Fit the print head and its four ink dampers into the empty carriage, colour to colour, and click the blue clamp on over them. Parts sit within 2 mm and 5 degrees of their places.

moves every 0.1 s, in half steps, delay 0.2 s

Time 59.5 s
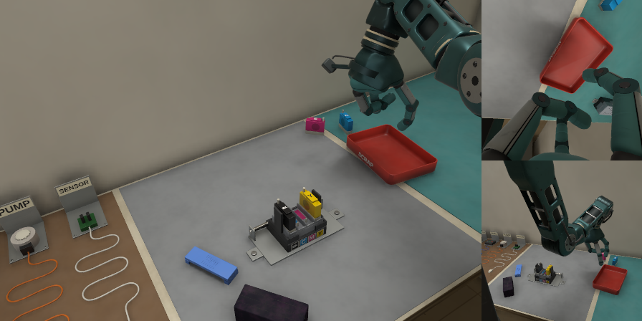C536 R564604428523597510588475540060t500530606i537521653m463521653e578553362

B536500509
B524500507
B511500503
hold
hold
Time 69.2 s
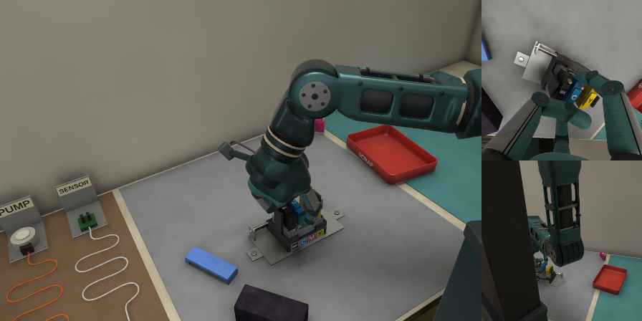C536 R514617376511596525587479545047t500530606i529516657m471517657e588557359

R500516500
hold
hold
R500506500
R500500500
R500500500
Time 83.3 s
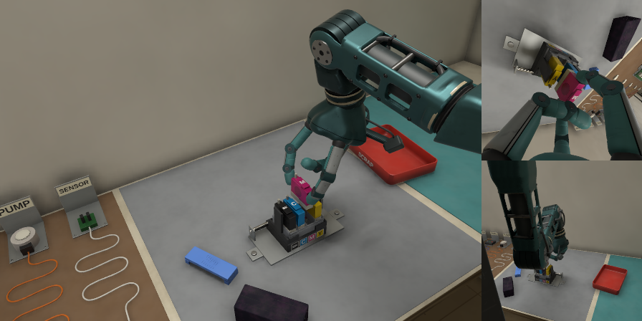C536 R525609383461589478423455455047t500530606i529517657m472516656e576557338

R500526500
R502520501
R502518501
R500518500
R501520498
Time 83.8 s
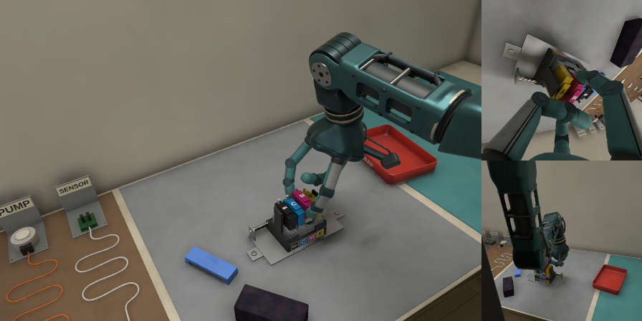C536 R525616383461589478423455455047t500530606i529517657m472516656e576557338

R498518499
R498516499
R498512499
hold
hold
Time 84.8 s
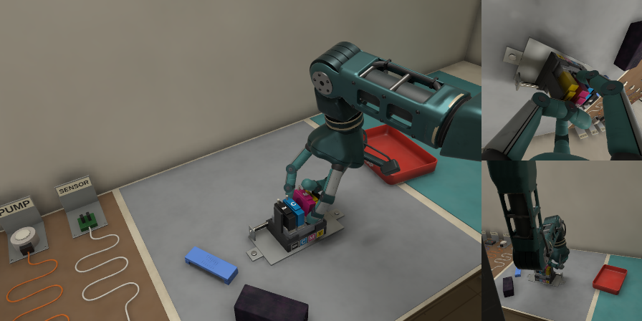C536 R525619383461589478423455455047t500530606i529517657m473516656e576557337

hold
R500492500501500496500
R500486500504500493500
R497478501506500489500
R498470499506500487500
R498466499506500487500
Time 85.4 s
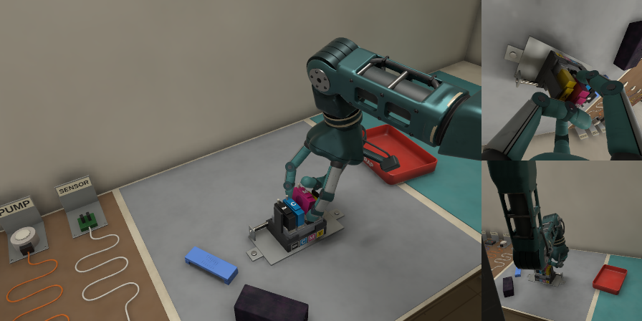C536 R525618383463591479422458454047t500530606i529517657m473516656e576557338

R500468500506500487500
R500474500505500491500
R500482500
R500490500
hold
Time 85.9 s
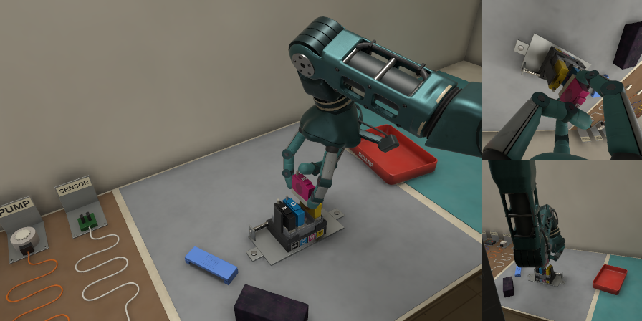C536 R525610383474595485418470452047t500530606i529517657m473516656e574557339

hold
hold
R500508500501498498500
R498518499501498496500
R498524499
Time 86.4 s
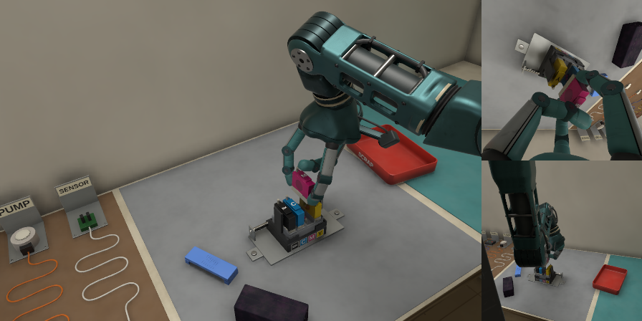C536 R525609383474595485418470452047t500530606i529517657m473516656e573557339

R500528500
R500528500
R501526498
R501520498
R500514500
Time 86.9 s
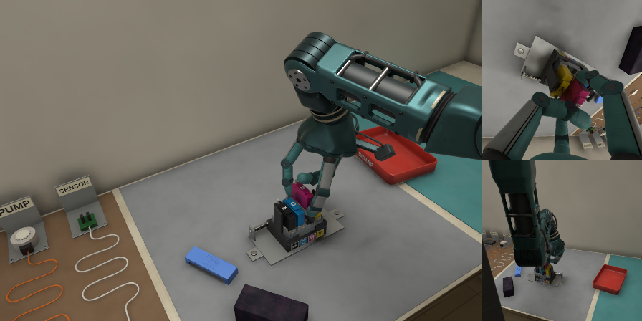C536 R525616383476596485417471451047t500530606i529517657m473516656e573557339

hold
hold
hold
hold
R502502501
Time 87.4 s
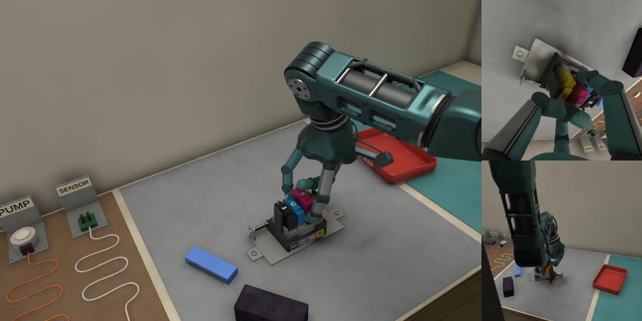C536 R525618383476596485417471451047t500530606i529517657m473516656e573557339

R502504501
R502506501
R500508500
R500510500
R500508500
R500506500
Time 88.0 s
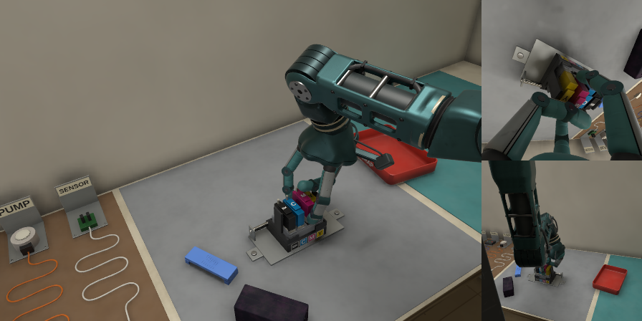C536 R525619383476596485417471451047t500530606i529517657m473516656e573557339

hold
hold
R502508501
R502514501
R502516501
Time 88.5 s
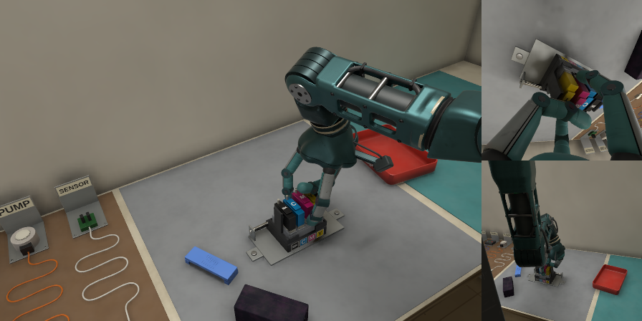C536 R525620383475596485418471451047t500530606i529517657m473516656e573556339

R502514501503500499500
R502512501
R501514498t500498504
Rt500497506
Rt500495508
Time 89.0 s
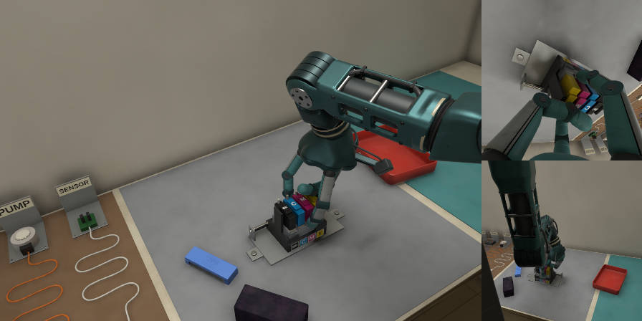C536 R525622384475596486418471451047t500531604i530517657m473516656e573556339

R501508498t500494510
R501502498t500494511
R502502501
hold
hold
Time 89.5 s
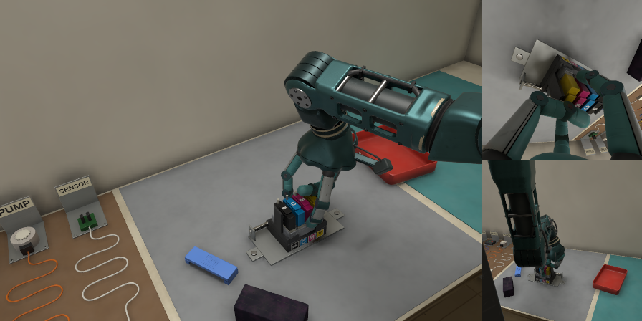C536 R525621384476596486418472451046t500528608i529517657m473516656e573557339

R503506499t500502496i502501500m498501500
Rt500504492i531518499m470518500
Rt500504490m470518500
Ri531518496m469518497
Rt500499501i514508495m484509495
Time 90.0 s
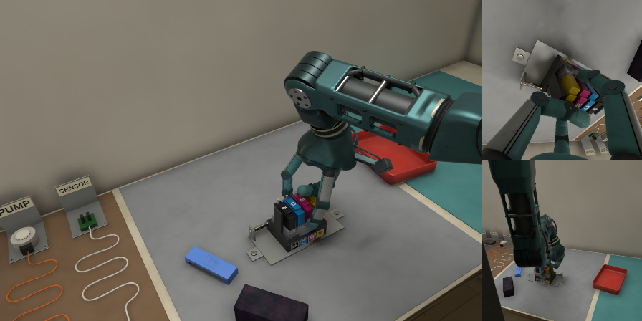C536 R525621384476596486417472451057t500530606i537521658m466520658e573557339

Rt500498506i502501497m495503497
Ri497498498m501499498
Rt500499504i497498499
Rt500497505m502499499
Rt500494499
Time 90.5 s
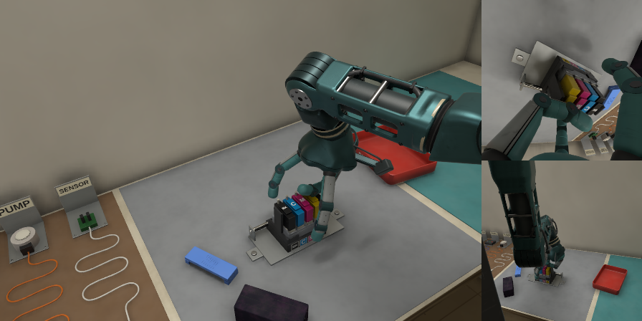C536 R525621383476596486418472451098t500531604i561535654m439535654e574557339

Rt500491504
Rt500489506
R502502501t500489504
R504490501498500499500t500492501
R504474501t500497494
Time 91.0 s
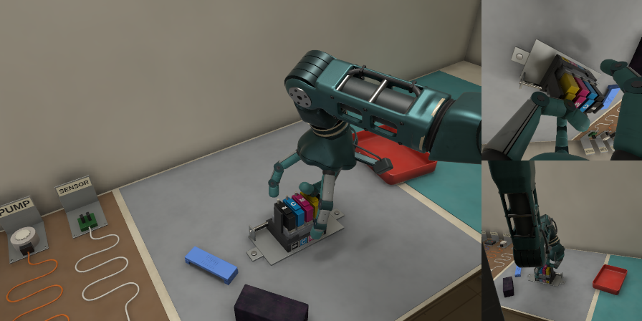C536 R525621383476596486418472451092t500525603i560535653m441534653e573557339

R499450502t500505492
R494436498500498500500t500509498
R472438489506488502500t500509504
R445452480508476502500t500506506i500500499
R421472472507468498500t500504506
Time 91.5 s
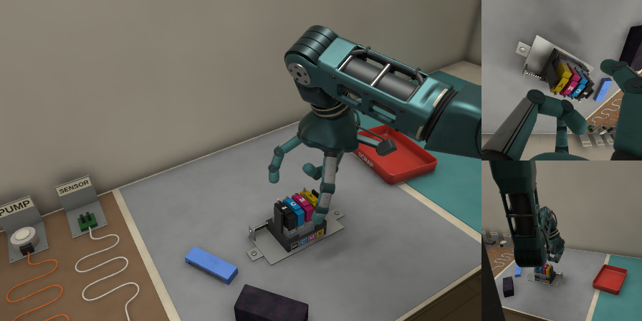C536 R525611384476596486418472451090t500523598i560535653m441534653e573557339

R405492469504466493500
R397502467504470489500
R398506465502474488500t500500499
R404520465503476490500
R419538471504478495500
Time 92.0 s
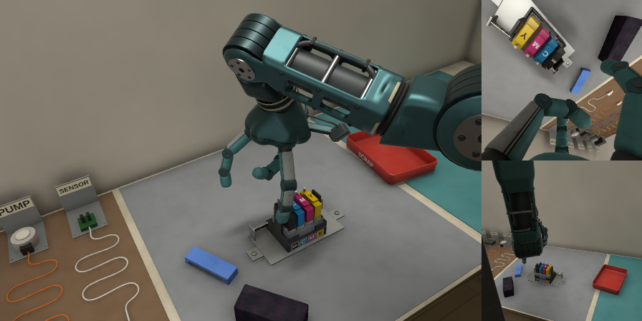C536 R504604376484598486433479429095t500530606i560535652m441534653e560554343

R445556480503486499500
R474564489502494501500
R490554497
R497538501t500500501
R499518502
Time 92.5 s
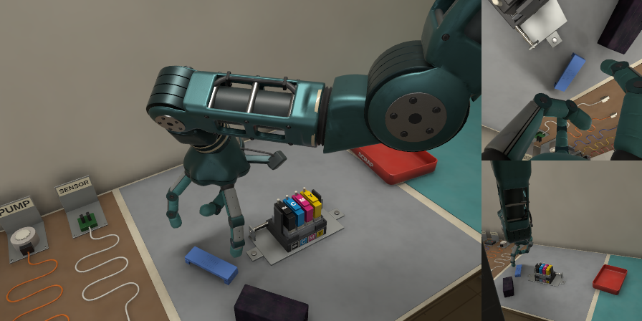C536 R485616369492599487445485418095t500530605i560535652m441534653e543548344

R502506501t500500501
hold
hold
R502514501500498500500
R502530501
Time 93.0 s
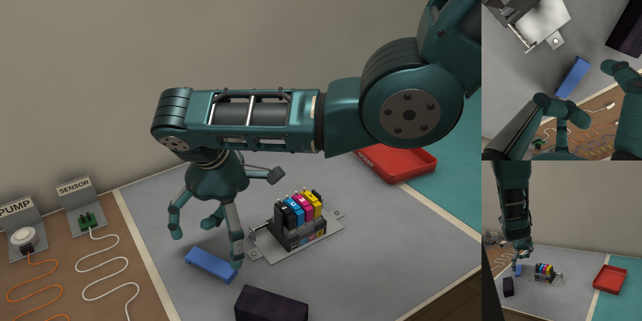C536 R485621369492599487445484418095t500530606i560535652m441534653e542548344

R500540500500498500500t500500499
R500542500t500500498
R500534500
R500522500
R500510500
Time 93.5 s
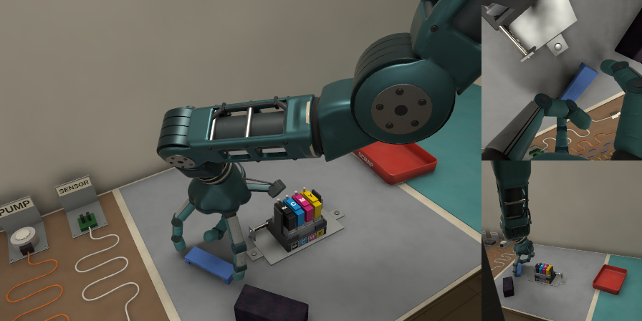C536 R485629369492599486446484417095t500530605i560535652m441534653e539546345

Rt500500501
hold
Rt500500501
Rt500500501i491495500m509495499
Rt500500501i480488500m519489499
Rm517490500
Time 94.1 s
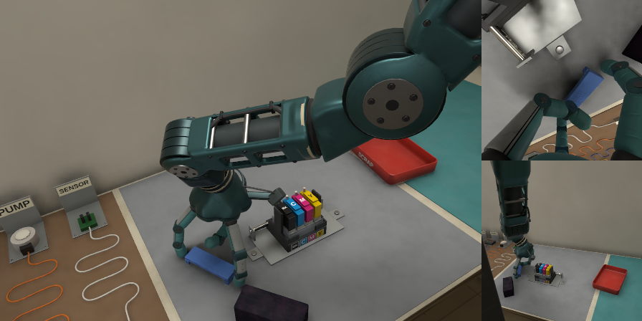C536 R485632369492599487446484417095t500530605i560535652m441534653e538545345

Ri483490500m516491500
Ri473485497m526485497
Rt500500499i472484496m526485497
hold
hold
hold
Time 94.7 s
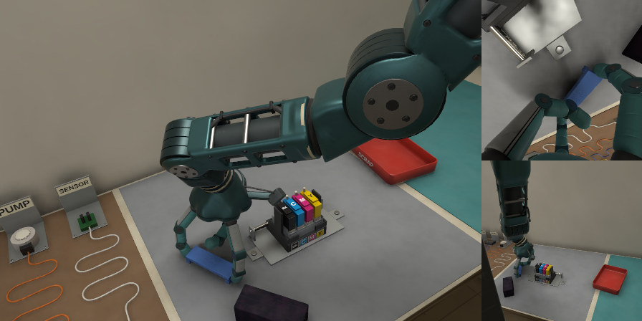C536 R485632369492599487446484417082t500530606i551529653m448530652e538545345

hold
R500492500
R500482500
R500470500
R502460501
R502462501
R500470500
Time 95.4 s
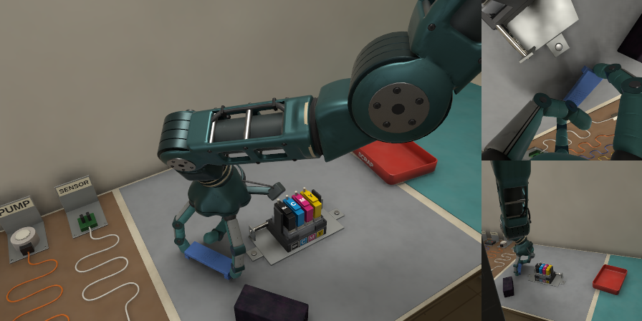C536 R485628369492599487446484417082t500530605i551529653m448530652e540546345

R500484500
hold
R500500500
hold
R500496500
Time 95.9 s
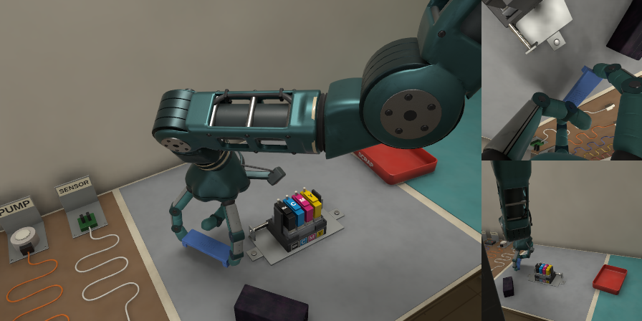C536 R485622369492599487446484417082t500530605i551529653m448530652e542548344

R502482501
R504464501500498500500
R505442504500494500500
R513428506500486500500
R529434516500470500500
R543448524500456500500
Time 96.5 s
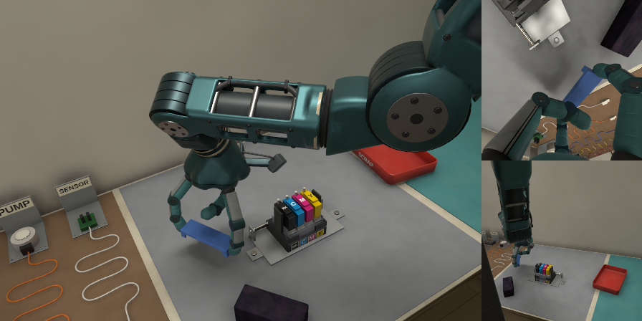C536 R485614370492599487448484416082t500529605i551529653m448530652e544549344

R552470527500448500500
R553490530498444499500
R555500531498442499500
R555502531500442500500
R555502531500442500500
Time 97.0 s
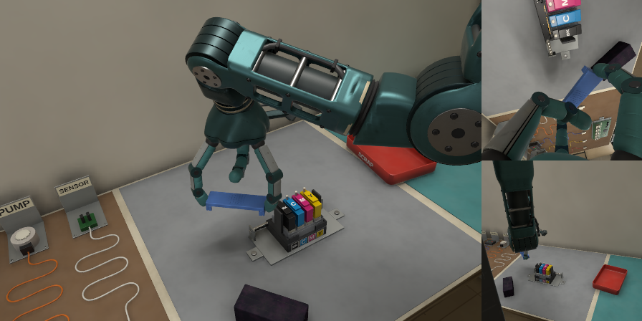C536 R497602376498599484486484402082t500530605i551529653m448530652e556553343

R555502531500444500500
R550510527500450500500
R541518522502460501500
R527524515502474501500
R513524506500488500500
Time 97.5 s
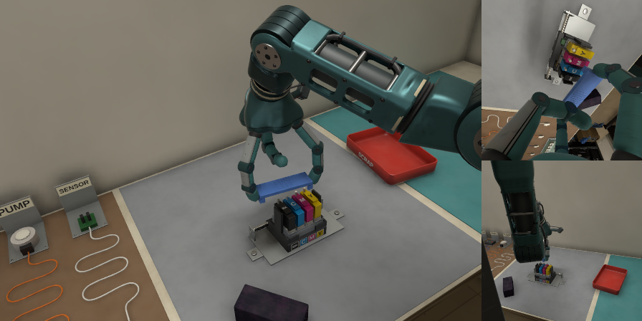C536 R512603384506599484537483408082t500530605i551529653m448530652e569556341

R506516502
hold
hold
hold
R500508500
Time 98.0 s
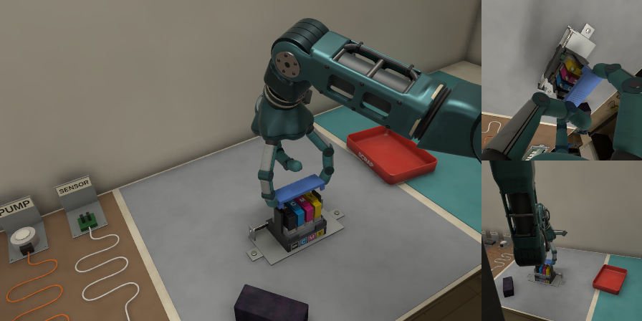C536 R516608386508599486548484414082t500530605i551529653m448530652e572556339

R500516500502498501500
R500518500
R501516498500500500500
R500516500
R500514500
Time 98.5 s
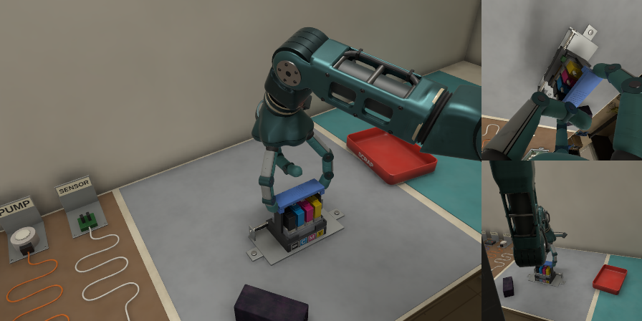C536 R516611386508599487549485414082t500530605i551529653m448530652e572556339

R500510500
R500508500
hold
hold
hold
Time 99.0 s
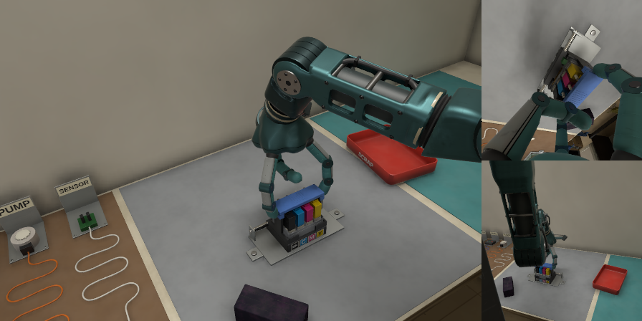C536 R516614386508599486548484414082t500530605i551529652m448530652e572556339

Rt500500501i513508500m487508500
Ri517510498m483510498
Ri520512497m480512496
Ri508504498m493504498
Ri497498501m504498501
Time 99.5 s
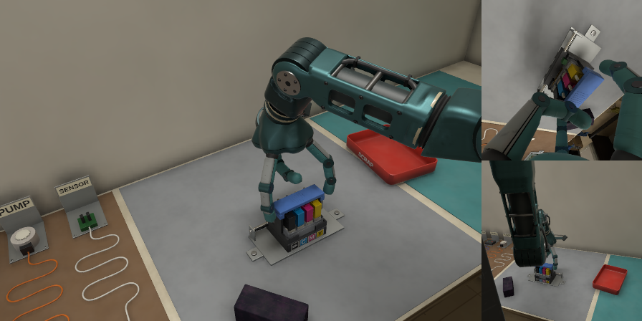C536 R516614386508599486548484414100t500530606i563536652m436537652e572556339

Ri492495502m509495502
hold
Rt500500498
Ri498499500m502499500
hold
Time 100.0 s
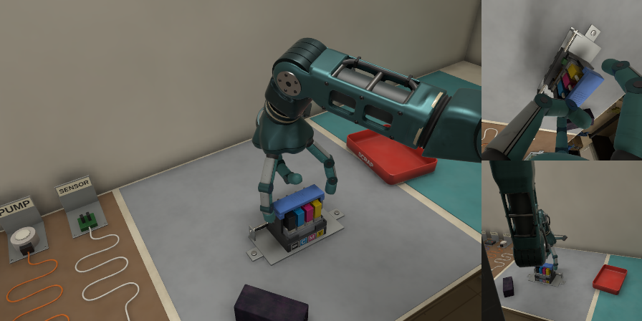C536 R516614386508599486548484414097t500530605i561535653m439535652e572556339

hold
R500488500t500500501
R501476498
R501472496t500500501
R504476493t500500501
R504484495t500500501
hold
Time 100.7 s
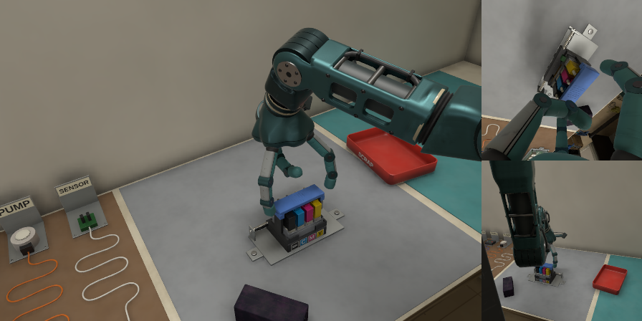C536 R516610386507599486548484414095t500530605i560534653m440535652e573556339

hold
hold
Rt500500499i490494500m508495500
Rt500499498i480489500m520489500
hold
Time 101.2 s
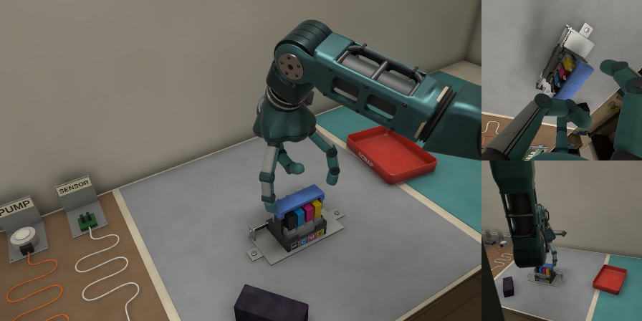C536 R516608385508599486548484414095t500530607i560534653m440535652e573557338

hold
hold
hold
Rt500501501
hold
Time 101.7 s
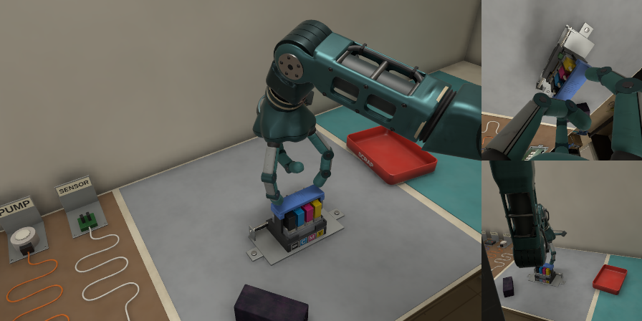C536 R516608385508599486548484414065t500530606i540523653m460523652e573557338

Rt500501502
Rt500500501
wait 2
R500508500
R500514500
R500514500
R500514500
R500518500
R500522500m501499501
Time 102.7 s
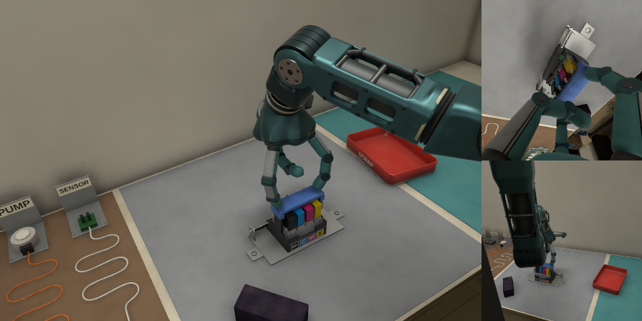C536 R516610385508599486548484414065t500529606i540523652m459523652e573556338

R500526500i498499501m501499502
R500528500i498499502m502499503
Ri497498503m501499504
Ri496498504
R503518499i495497503
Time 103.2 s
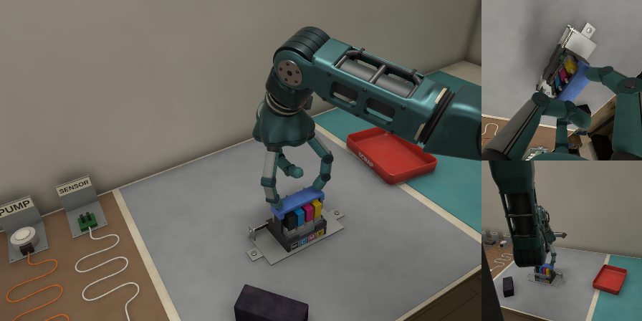C536 R516610385508599486549484414065t500529606i541524651m460523652e572556339

R503510499i494497502m500500502
R501500498m499500500
R501490498i495497498m499500498
R501490498502500501500i497498496m499501496
Ri502501497m499500498
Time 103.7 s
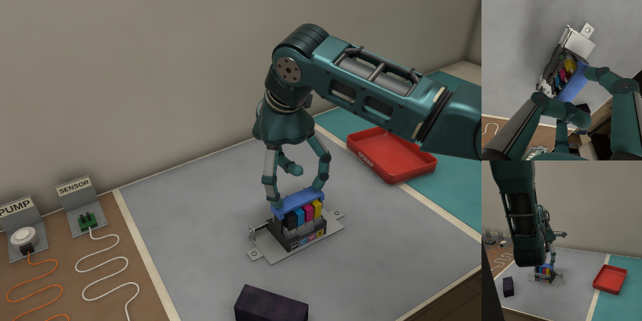C536 R516610385508599485548483414063t500529606i539522655m460523655e572557339

R503498499i504503500
Rm500500501
R499498502t500489518i488493501m515492501
R497484501t500454542i492495500m510494500
R500466500t500437541i499499500m502499500
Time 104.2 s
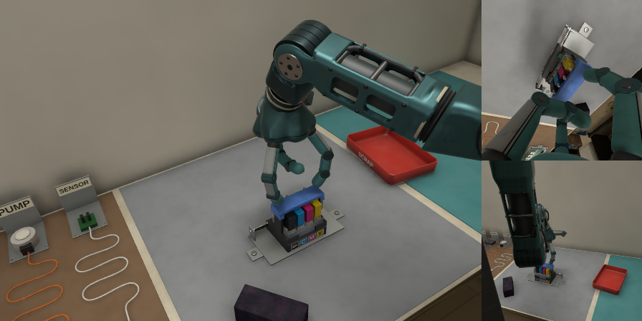C536 R517608385508599486548484414064t500529606i539522652m459523652e573557338

R501446498t500442524i509505500m491505500
R500428500t500458507i514508500m486508500
R500422500t500473501i516509500m485509500
R499426502t500479500i516509500m484509500
R500444500t500482500i516509500m484509500
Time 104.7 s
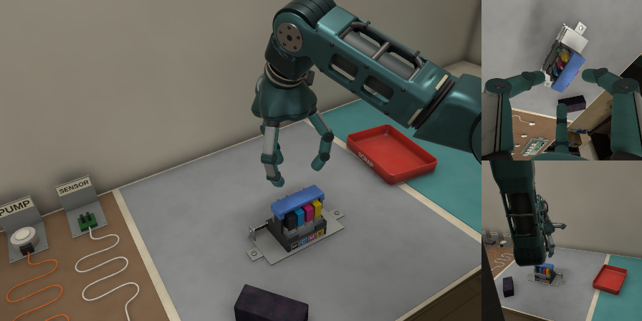C536 R516597385508599486548484414071t500458652i539522653m461523653e571556340

R500462500t500482500i516509500m484509500
R500482500t500482499i516509499m485509499
Rt500486500i514508499m486508499
Rt500490499
Rt500495500
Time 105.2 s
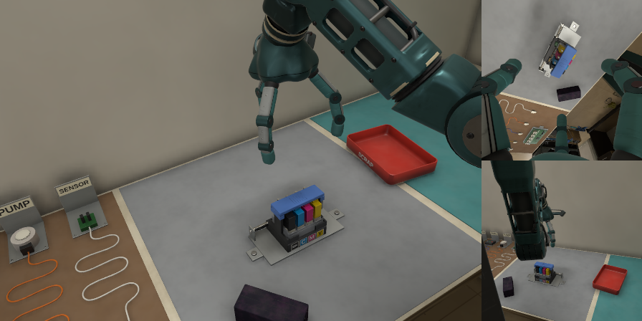C536 R516583385508599486548484414131t500425653i564537653m436537653e567555343

hold
hold
hold
hold
hold
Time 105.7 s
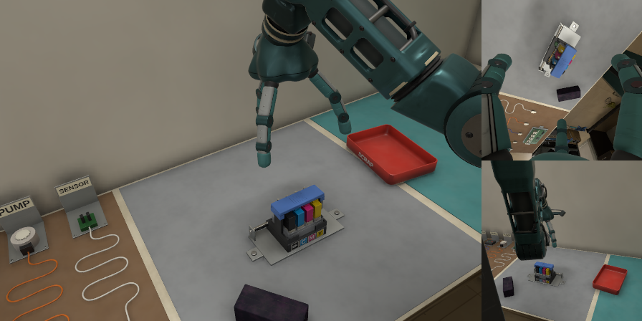C536 R516583385508599486548484414148t500415652i573542652m427542652e566555343

hold
hold
hold
hold
hold
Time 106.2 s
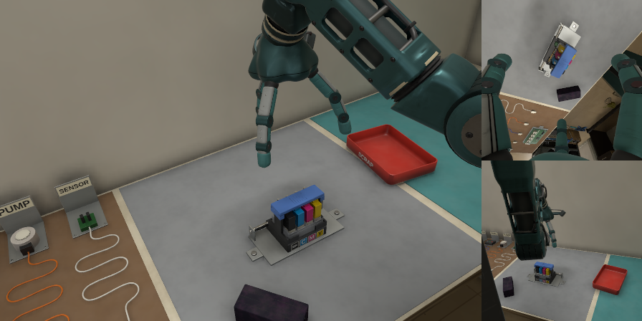C536 R516583385508599486548484414148t500415652i573542652m427542652e566555343

hold
